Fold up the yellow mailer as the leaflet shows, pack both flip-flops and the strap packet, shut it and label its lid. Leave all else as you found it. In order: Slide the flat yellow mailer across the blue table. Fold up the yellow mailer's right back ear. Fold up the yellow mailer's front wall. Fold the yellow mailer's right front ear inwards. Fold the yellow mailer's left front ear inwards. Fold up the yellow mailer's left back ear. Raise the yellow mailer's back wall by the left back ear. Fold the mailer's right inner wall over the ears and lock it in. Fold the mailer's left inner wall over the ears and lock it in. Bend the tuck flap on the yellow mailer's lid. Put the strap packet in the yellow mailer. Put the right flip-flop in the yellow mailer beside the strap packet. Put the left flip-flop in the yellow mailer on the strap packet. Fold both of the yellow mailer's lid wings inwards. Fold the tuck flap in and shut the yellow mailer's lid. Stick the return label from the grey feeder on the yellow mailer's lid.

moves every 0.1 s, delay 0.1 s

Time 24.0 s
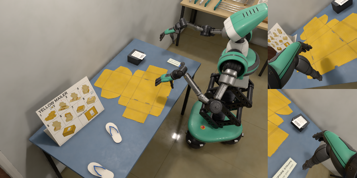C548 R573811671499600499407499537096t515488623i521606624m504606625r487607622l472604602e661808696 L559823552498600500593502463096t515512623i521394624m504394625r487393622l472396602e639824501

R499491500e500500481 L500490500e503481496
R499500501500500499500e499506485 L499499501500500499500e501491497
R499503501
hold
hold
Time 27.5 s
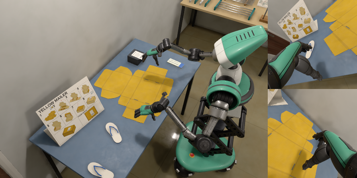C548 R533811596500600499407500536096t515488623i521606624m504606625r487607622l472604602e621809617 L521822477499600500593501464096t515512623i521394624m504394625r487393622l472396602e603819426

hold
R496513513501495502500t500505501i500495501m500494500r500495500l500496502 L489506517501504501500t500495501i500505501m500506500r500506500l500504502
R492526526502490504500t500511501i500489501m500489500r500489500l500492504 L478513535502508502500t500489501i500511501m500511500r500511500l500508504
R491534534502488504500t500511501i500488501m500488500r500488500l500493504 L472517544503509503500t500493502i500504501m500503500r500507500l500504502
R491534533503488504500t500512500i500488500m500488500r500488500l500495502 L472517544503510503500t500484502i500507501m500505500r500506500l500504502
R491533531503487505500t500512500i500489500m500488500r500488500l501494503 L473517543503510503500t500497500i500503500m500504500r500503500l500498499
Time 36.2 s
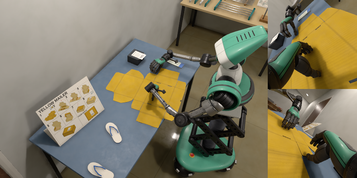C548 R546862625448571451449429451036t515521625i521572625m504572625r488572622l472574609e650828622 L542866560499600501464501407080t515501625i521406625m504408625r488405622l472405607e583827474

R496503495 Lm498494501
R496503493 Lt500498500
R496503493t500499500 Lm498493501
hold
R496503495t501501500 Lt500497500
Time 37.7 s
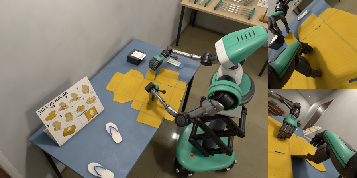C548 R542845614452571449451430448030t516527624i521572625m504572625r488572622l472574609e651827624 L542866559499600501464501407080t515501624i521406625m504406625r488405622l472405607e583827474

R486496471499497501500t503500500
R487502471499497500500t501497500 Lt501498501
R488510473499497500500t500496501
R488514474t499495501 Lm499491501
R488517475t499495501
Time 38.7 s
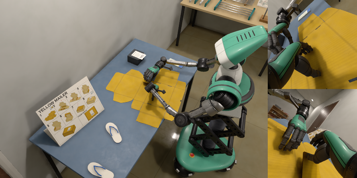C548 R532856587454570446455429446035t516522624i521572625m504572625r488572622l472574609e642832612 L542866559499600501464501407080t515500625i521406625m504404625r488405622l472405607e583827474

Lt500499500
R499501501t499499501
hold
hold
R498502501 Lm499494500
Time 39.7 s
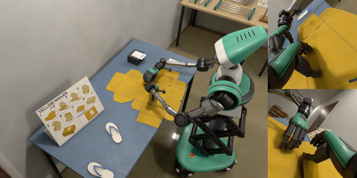C548 R531856587454570446455429446035t515521624i521572625m504572625r488572622l472574609e642831612 L542866560499600501464501407081t515501624i521406625m504405625r488405622l472405607e583827474

hold
R503488513 Lm499496501
R508476526 Lt499498500
R513477537
R516487541500501499500
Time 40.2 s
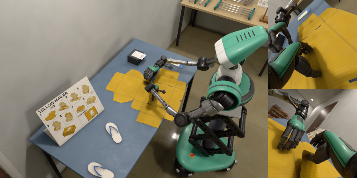C548 R535849596454570446455429446035t515521624i521572625m504572625r488572622l472574609e645830617 L542866560499600501464501407081t515501624i521406625m504405625r488405622l472405607e583827474

R519494543500502499500
R524497541500503500500
R535501531500503500500 Lt499497501m500497501
R545503519e547504512
R550504507500502499500
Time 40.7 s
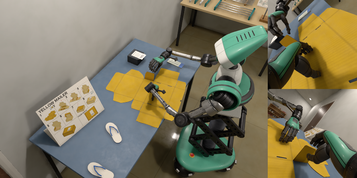C548 R548847614452571448452429448035t515521624i521572625m504572625r488572622l472574609e660830625 L542866560499600501464501407081t515501624i521406625m504405625r488405622l472405607e583827474

R551504498499502500500
R550506488499503500500
R548506482500504500500
R547507477500504499500 Lm500497502
R546507476499505499500e557494481
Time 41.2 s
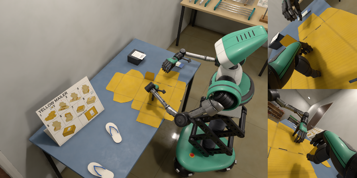C548 R575849610449571452449430450035t515521624i521572625m504572625r488572622l472574609e692831621 L542866560499600501465501406081t515501625i521406625m504405625r488405622l472405607e583827474

R545508475499505500500e554491476
R545508473499504500500e550490471 Lt499496500
R542508469499503500500e545489468
R538508466500502499500 Lm499498501
R531508463500501499500
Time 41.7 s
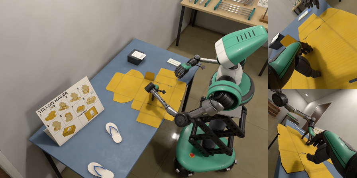C548 R600852595445571456446429455035t515521624i521572625m504572625r488572622l472574609e718825606 L542866560499600502465502406081t515501624i521406625m504405626r488405622l472405607e583827474

R523510462499501500500
R511513462
R501515464
R494517468 Lt499496501
R492517474500500499500
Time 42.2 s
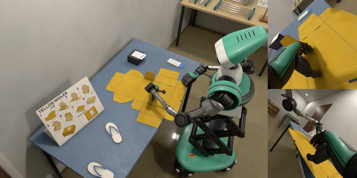C548 R608860573444571456445429456035t515521624i521572625m504572625r488572622l472574609e725824594 L542866560499600502465501407081t515501624i521406625m504405626r488405622l472405607e583827474

R494511485e496504499
Lm500499501
R499500500
Lm500499500
hold
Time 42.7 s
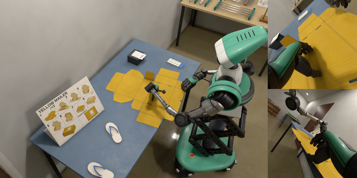C548 R607862569445571457444430456035t515521624i521572625m504572625r488572622l472574609e724825594 L542866560499600501465501406081t515501625i521406625m504405625r488405622l472405607e583827474

Lt499495500
Lm500499501
hold
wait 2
R498506501 Lm500500502
R497512501
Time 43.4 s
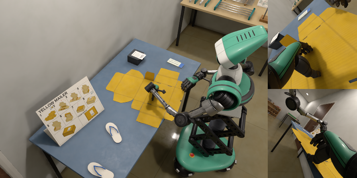C548 R606863569445571456444430456035t515521624i521572625m504572625r488572622l472574609e724825593 L542866560499600501465501406081t515501624i521406625m504405625r488405622l472405607e583827474

R494514501
R491511503
R489507505 Lt499494501
R487503506 Lm500500502
R490495504 Lm500501502
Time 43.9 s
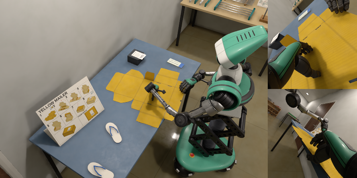C548 R603868571445571456444430456035t515521624i521572625m504572625r488572622l472574609e719829594 L542866560499600502465501406081t515501624i521406625m504405625r488405622l472405607e583827474

R495488502t500501500
R496483502500499500500
R494482503500498500500t498503500
R491480504500497500500 Lm500501501
R488478505500497500500t497505500
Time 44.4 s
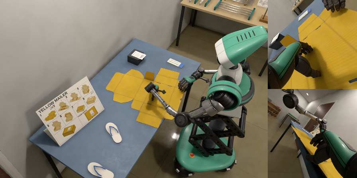C548 R600861572446571455445430455039t517518625i521572625m504572625r488572622l472574609e718829598 L542866560499600502465501406081t515501624i521406625m504405626r488405622l472405607e583827474

R484477506500496501500t496507500
R479477508500496501500t496508499e480504526
R475480510500495500500t495509499e474506527 Lm502501501
R472484511500495500500e470508524
R471488512500495500500t495506499
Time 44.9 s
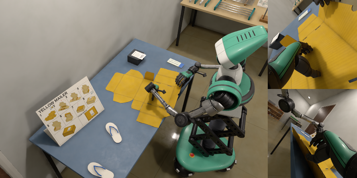C548 R590849575449571451449429451034t516522625i521572625m504572625r488572622l472574609e708831610 L542866560499600502465501406081t515501624i521406625m503405626r488405622l472405607e583827474

R470492512500495500500 Lm502502500
R469497512500495500500
R469502512500496501500
R471507512500496501500t495503499
R473512511501496501500
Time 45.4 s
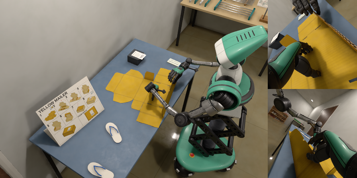C548 R577848580453571447453429448033t516524624i521572625m504572625r488572622l472574609e690835616 L542866560499600501465501406081t515501624i521406625m504405625r488405622l472405607e583827474

R476516510t495501499 Lt499494500
R480517508500499500500t495499500
R487512505t495497500 Lm502503502
Rt492493501
R495507500t492490502
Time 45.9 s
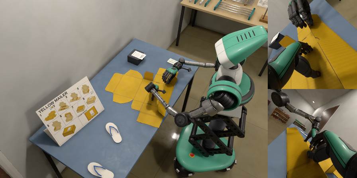C548 R569853584455571445455429446026t518531622i521572625m504572625r488572622l472574609e681837616 L542866560499600502465501406080t514501624i521406625m504406625r488405622l472405607e583827474

Rt491488502
Rt490486502 Lt501494501
R493508501t490484502
R491510502500499500500t489483502
R490511503500498500500t488481502
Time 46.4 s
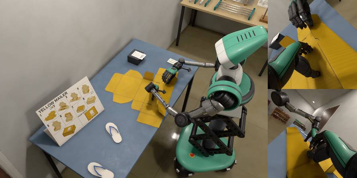C548 R569853584455571445455429446026t518530622i521572625m504572625r488572622l472574609e680837616 L542866560499600502465501406080t513500624i521406625m505406625r488405622l472405607e583827474

R490511503501498500500t487479502 Lt502495501m501502501
R491510503t486478502 Lt503495501
Rt487476501 Lm501502501
Rt485475501
Rt485473501 Lt504495501
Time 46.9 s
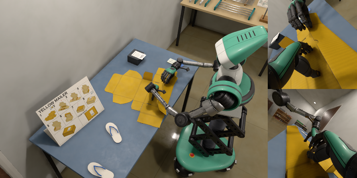C548 R567854585456571444456429444027t518530623i521572625m504572625r488572622l472574609e677837616 L542866560499600502465501406079t513500624i521406625m504406625r488405622l472405607e583827474

R496508501t484469500i500503500m500503500r500503500l500503500 Lm501501501
R502498499500500500500t484461498i500508500m500508500r500508500l500508500 Lt505496501
R509487497500499500500t484453494i500513500m500513500r500512500l500513500
R518482495500501500500t487449490i500516500m500516501r500514500l501513499 Lm500501501
R526484491500504500500t492460487i500514500m500514500r500515500l501510498e534491503
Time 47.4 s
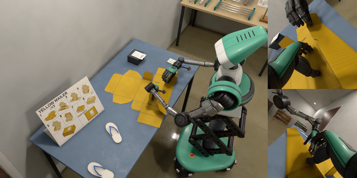C548 R572848583456571444456429444078t506492623i521585626m504585625r488585622l472588609e683836617 L542866560499600501464501407079t514500625i521406625m505406625r488405622l472405607e583827474

R530490488500505500500t499481493m500509500l500506498 Lt504496501
R532496487500505500500t503495498l499505498 Lt504496501
R529505487500505500500t505500501
R524511491499504500500t508515506 Lm499500501
R517510508499504501500t508521507 Lt505496500
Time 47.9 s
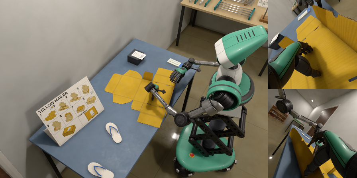C548 R587848577451571449451429449096t509480620i521594626m504594625r487595622l472596607e703832613 L542866560499600501464501407079t514500625i521406625m505407625r488405622l472405607e583827475

R512507526499505501500t506518505
R510506534498506501500t503510502 Lt505497500
R509507534498505502500 Lm499500502
R506510532498505502500t500502500 Lm498499502
R501512529499505501500
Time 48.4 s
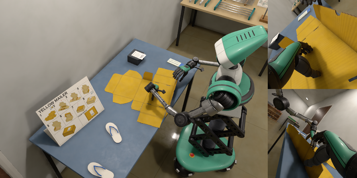C548 R593852594443567452449426456080t515499625i521594626m504594625r488595622l472596606e709831608 L542866560499600502464501407079t515500624i521406625m504407625r488405622l472405607e583827474

R491513521 Lt505497501
R480512513500500500500
R469507509500493500500e464507521 Lm499498501
R461499507500487500500
R460495502500484499500
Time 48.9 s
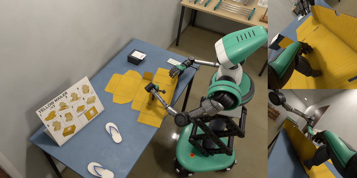C548 R582855600447567448453425453080t516499624i521594626m504594625r488595622l472596606e694834614 L542866560499600502464501407079t517500625i521406625m504407626r488405622l472405607e583827474

R463495493500483499500
R467496484501483500500 Lt502498500m499497500
R471497478501484500500
R478499475501484500500t498501500 Lt501499500
R485500475501483499500 Lt500499500m499497501
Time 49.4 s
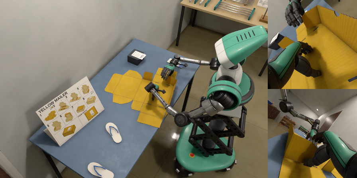C548 R567853591466567434469426440080t516499624i521594626m504594625r488595622l472596606e667835619 L542866560499600501464500407079t517500624i521406625m504406625r488405622l472405607e583827475

R492501476502482499500t498501500
R496501477503482499500
R500502473503486499500 Lt499499501m499496502
R503503469504491499500t499502500
R510504467505494499500 Lt498500500
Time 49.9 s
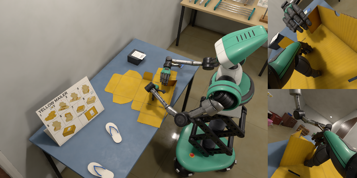C548 R567854576486571432486430430080t514499624i521594626m504594625r488595622l472596606e655834617 L542866560499600501464501407079t517500625i521406625m504407625r488405622l472405607e583827474

R513504470504495499500e509503499
R509503482 Lm500495501
R503502494t501501501 Lt498500500
Lt497501500
R498501501500500500500
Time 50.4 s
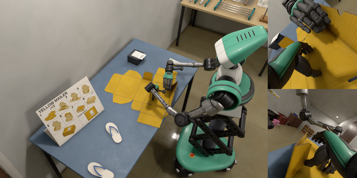C548 R571855568489574434488433427079t514500625i521594626m504594625r488595622l472596606e657835617 L542866560499600501465501406079t517500625i521406625m504407625r488405622l472405607e583827474

R498499502t502501500 Lm500494501
R496488508499501500500 Lt496501500
R495476516498503500500 L499509497
R495468519497503500500 L496495490498499499500t496502499
R496465519497503500500t501500500 L493479482498498499500
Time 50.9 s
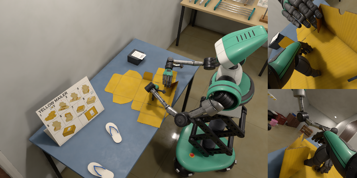C548 R569846573487573433486431429079t515500625i521594626m504594625r488595622l472596606e657833619 L542866558500600500465500406081t514500625i521406625m504402626r488405622l472405607e583827473

R499464517497503500500 L490466475501496500500t500501500m500501500
R500467514t500499500 L490465469503494500500t502500500m500504499
R491479509505501499500 L493472462507493498500m500504499
R479492504513502497500 L494478458512492497500
R473499501517502496500 L496483458515492496500m500501500
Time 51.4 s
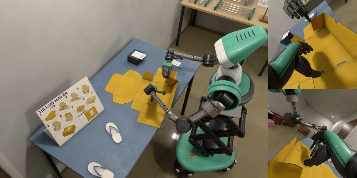C548 R565833580486577438483436425080t515499625i521594626m504594625r488595622l472596606e653828624 L538850541501599510476510404081t515501624i521406625m504405625r488405622l472405607e585826457

R473500500517502496500 L499486460517492496500
R477500500517502496500 L503488464517492496500
R480501499517502496500 L505490467516492496500
R483503497517502496500 L509493469516492496500
R486506495517503496500 L512496471516491497500
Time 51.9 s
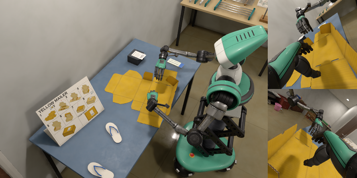C548 R552835580492594468475467409080t515499625i521594626m504594625r488595622l472596606e639819625 L541843523503590543493543410080t515501624i521406625m504405625r488405622l472405607e601830440

R488512493517503495500 L518499473516490498500
R489517492517503495500e485490498 L523502474516489499500
R490525491516504496500e487493496 L527505474515488500500
R491532491515504496500 L530507475514488500500
R494536494511502497500 L531512478513488501500
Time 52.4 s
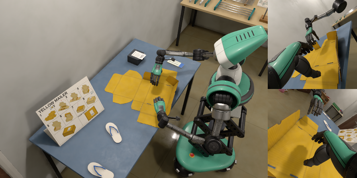C548 R547846577499600494468494405080t515499625i521594626m504594625r488595622l472596606e631815622 L553843512493576564508564424080t515501624i521406625m504405625r488405622l472405607e632835434

R497538497505501499500 L530519485512489501500
R500538499502501500500 L526522504509492501500
R500534500 L519522522505496501500
R500526500 L505519525
R500519500 L493515519
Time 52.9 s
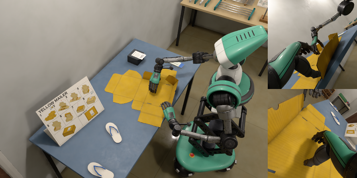C548 R546865576500600500467500406080t515499625i521594626m504594625r488595622l472596606e632819619 L562853516483567572515574435081t515501624i521406625m504405625r488405622l472405607e652838444

R500515500 L491508510
R500513500 L494503505
R501512501 L485498509500507500500t500499501
Ri500501500 L472496516500514500500
Rt500501500m500502501 L468495523500517499500t500499500
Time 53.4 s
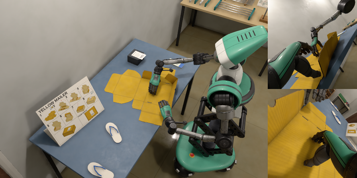C548 R546866576498600499467499406080t515498624i521594626m504593625r488595622l472596606e632820618 L555854521490567574508574434081t515501625i521406625m504405625r488405622l472405607e638841445

L474496528500516499500
Rt500502500m499503501 L484496533500516500500
Rt499502500 L492497535500516500500
Rm499504501 L499498533499517500500
Rt499502500 L505500528498517501500
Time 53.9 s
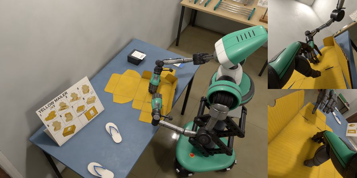C548 R546866576499600499467499406080t515498624i521594626m504593624r488595622l472596606e632820618 L549852537513567573488574434080t515500624i521406625m504405625r488405622l472405607e612841454

Ri500501499 L508501523498518501500
Rt499503500m499504502 L511501521497518501500
L516501521496513501500
Rt499503501 L522503522496509501500
Ri500500501m498505502 L528504519496506502500
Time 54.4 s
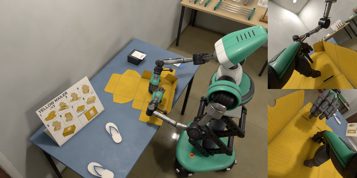C548 R546866576498600499467498406081t515498624i521595625m504593625r488595622l472596606e632820618 L559854549531572562468569435080t515500624i521406625m504405625r488405622l472405607e603839462

L528504515496505502500
Rt499503501 L518503508
Ri500499500
Rm498506502
Rt500502500i500501500m499504501
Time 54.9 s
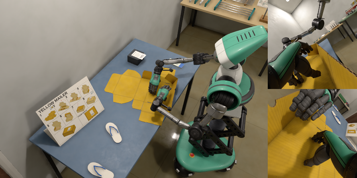C548 R546866576498600499467498406080t515499625i521594626m504593625r488595622l472596606e632820618 L566854552532575559465567434080t515500624i521406625m504405625r488405622l472405607e606841462

Rt500505500i500499500m500500501
Rt500507500i500497500m500499500
Rt500507501
Rt500506501m500500501 L497501501
Rt500505501
Rt500504500i500499500
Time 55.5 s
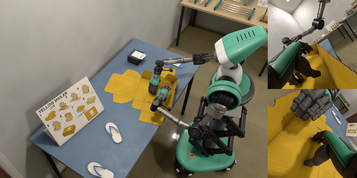C548 R546866576499600499467499406080t515498624i521593625m505593624r488595622l472596606e632820618 L566855552532574559465567434080t515500624i521406625m504405625r488405622l472405607e606841462

Rt500503500m499501501
Ri500500501
L496498496500497500500
Rt500503501i500501500 L490494486500490500500
L485491475500484500500
Rt500502500 L483490467500482500500
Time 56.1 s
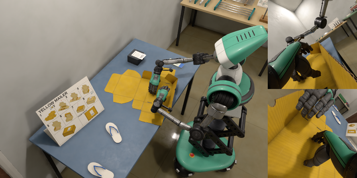C548 R546866576499600499467499406080t515498624i521593626m505593625r488595622l472596606e632820618 L562852546524574562473567430080t515500624i521406625m504405625r488405622l472405607e610841456

L483491461500483499500
L484494456501486499500
L486496453502487499500
L488498452503486499500
L495500454503484500500
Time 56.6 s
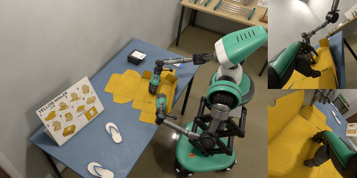C548 R546866576498600499467498406080t515498624i521593626m504593625r488595622l472596606e632820618 L554848520504572569496570428080t515500624i521406625m504405625r488405622l472405607e624839443

L506502457503483500500
L519504465503484500500
L529506477503485500500
L532507491503487500500
L530509502503489500500
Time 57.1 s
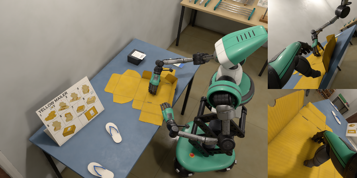C548 R546866576498600499467498406080t515498624i521593626m504593625r488595622l472596606e632820618 L565849508485568572513573433080t515500624i521406625m504405625r488405622l472405607e653836441

Rt500502501 L522510513502493500500e535492510
L513509522501497500500e515493500
L506508526500499500500e502497496
L501507527500499499500e497502501
L495507523e492506505
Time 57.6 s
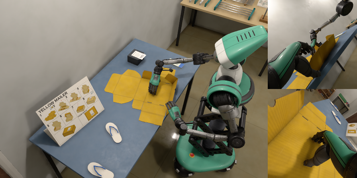C548 R546866576499600499467499406080t515498624i521593626m504593625r488595622l472596606e632820618 L572854518480567572518575436080t515500624i521406625m504405625r488405622l472405607e662834443

L485505514e485509505
L482504506e483509503
L488502502e490505501
hold
hold
